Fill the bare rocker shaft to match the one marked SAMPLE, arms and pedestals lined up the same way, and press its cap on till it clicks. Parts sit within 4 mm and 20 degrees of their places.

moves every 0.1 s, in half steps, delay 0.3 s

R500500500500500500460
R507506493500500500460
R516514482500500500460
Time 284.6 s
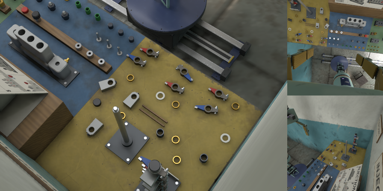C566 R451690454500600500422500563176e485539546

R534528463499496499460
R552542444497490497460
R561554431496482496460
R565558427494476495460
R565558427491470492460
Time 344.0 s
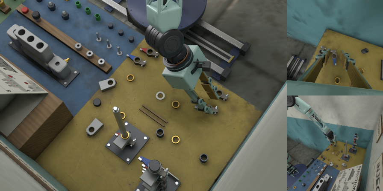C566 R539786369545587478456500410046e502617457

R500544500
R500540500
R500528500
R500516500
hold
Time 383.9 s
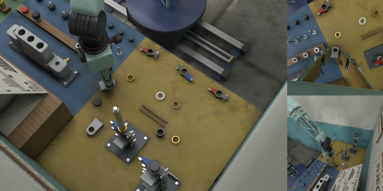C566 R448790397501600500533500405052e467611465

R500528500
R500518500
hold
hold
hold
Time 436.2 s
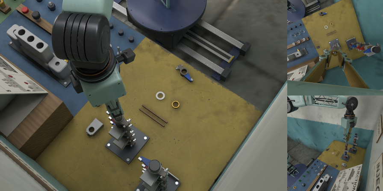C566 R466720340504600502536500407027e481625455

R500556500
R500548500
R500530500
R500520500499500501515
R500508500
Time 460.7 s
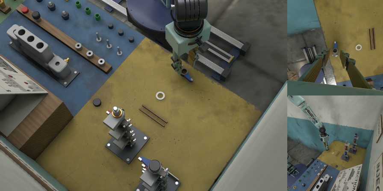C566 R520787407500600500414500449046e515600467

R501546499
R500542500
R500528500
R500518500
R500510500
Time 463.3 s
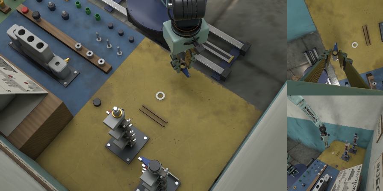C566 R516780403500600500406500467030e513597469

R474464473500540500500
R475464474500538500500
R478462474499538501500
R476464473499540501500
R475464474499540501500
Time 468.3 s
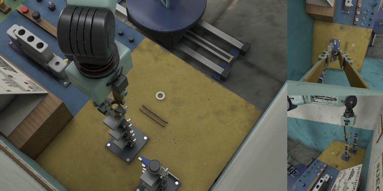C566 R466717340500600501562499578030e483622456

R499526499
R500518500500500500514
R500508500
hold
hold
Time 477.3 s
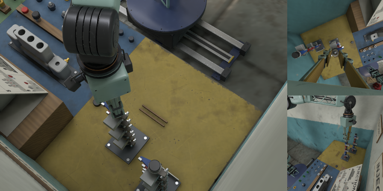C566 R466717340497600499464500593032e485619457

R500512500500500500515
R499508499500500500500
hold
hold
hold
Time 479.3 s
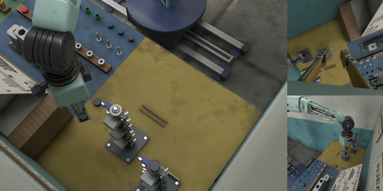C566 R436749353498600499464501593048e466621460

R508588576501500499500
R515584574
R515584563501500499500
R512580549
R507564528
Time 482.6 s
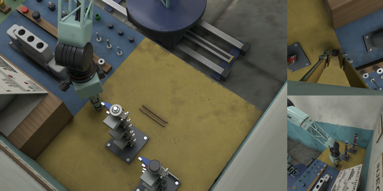C566 R437798379500600500464500593029e461629458

R505394491
R508392486
R513394480
R518396475
R522398468
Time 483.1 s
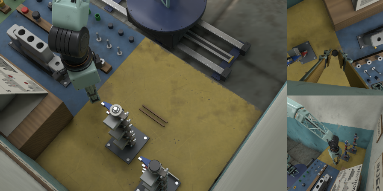C566 R438776377500600499464501593029e464614464

R524402462
R528402458
R528404455
R528404455
R528404455
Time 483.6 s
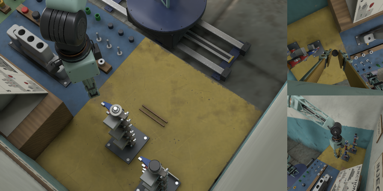C566 R444749369500600500464500593029e470605468

R529406454
R529406454
R534410449
R536420444
R542446438
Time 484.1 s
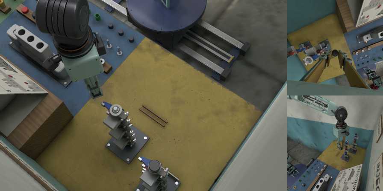C566 R451725358500600500464500593029e475604468

R540472436
R533496446
R524506465
R511506483
hold
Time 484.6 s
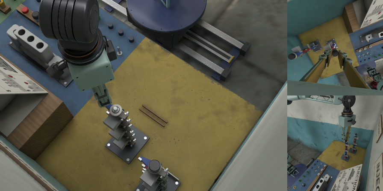C566 R460712344500600501464499593029e480617459

hold
hold
R511502497
R520506494
R524516492501500499500
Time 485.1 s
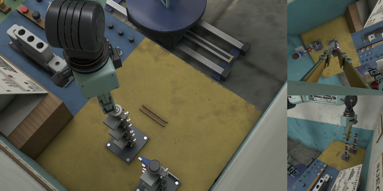C566 R461712341500600500464500593029e481619458

R521524492
R511526494
R504520498500500497500
R500516500
R500520500
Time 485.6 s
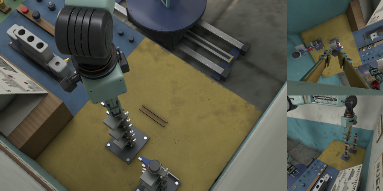C566 R466716340501600501464499593029e483622456

R500514500
R500516500
R500520500
R501524499
hold
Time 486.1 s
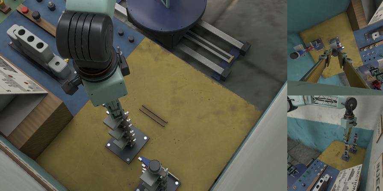C566 R466718340502600500464500593029e482623455

hold
R500516500
R500508500
R500500500
R501494499
R501492499
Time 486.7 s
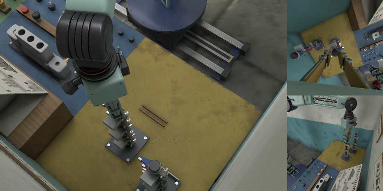C566 R466718340502600500464500593029e482622456

R501490499
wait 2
R500492500
R500494500500500500527
hold
R501496499
hold
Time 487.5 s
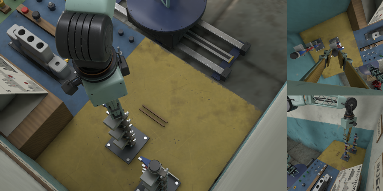C566 R466718340502600500464500593029e482622456

hold
hold
R499496501
R500482500
R501464501
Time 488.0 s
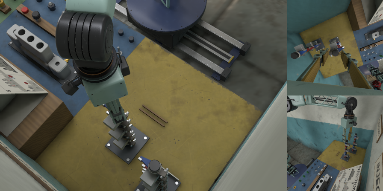C566 R466718340502600501464500593056e482623455

R509438511
R519422526
R537430545
R550454560
R559474574
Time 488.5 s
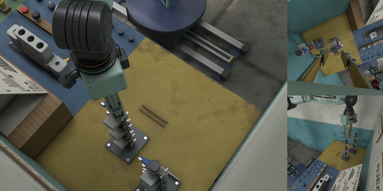C566 R468707342502600500464500593056e483616459

R565476583
R565478580
R561480573
R544488555
R530490539
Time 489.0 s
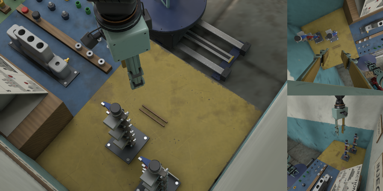C566 R483699360501600499464501593056e493588476

R513496518
hold
R500500500
hold
hold
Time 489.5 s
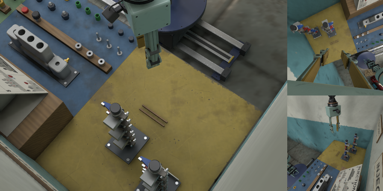C566 R490697369501600500464501593056e496580483

hold
hold
hold
hold
hold
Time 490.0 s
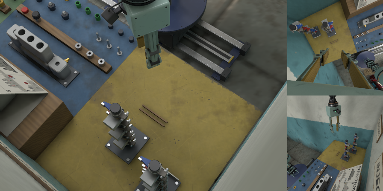C566 R490697369502600501464500593056e496581482

hold
hold
hold
hold
hold
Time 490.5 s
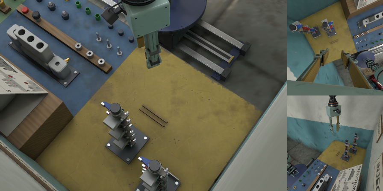C566 R490697369502600501464500593056e496581482

hold
hold
hold
hold
hold
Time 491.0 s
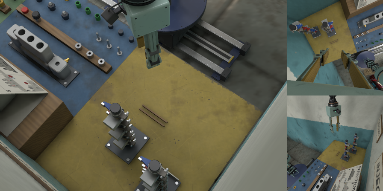C566 R490697369502600501464500593056e496581482

done
